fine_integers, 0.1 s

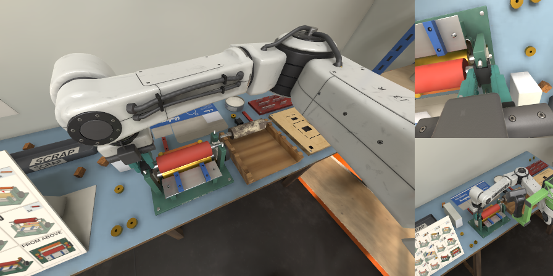R 753 236 141, 0 0 -100, 5 100 0, 24. Base. Head -25 50. Camera 512 162 471, 58 -27 -76, -43 -91 0
75250,23645,14111,712,31398,-9,2421,0,0,0,-4391,8700

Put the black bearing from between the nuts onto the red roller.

75240,23588,13889,717,31390,-3,24,11,-9,-3,-4388,8700
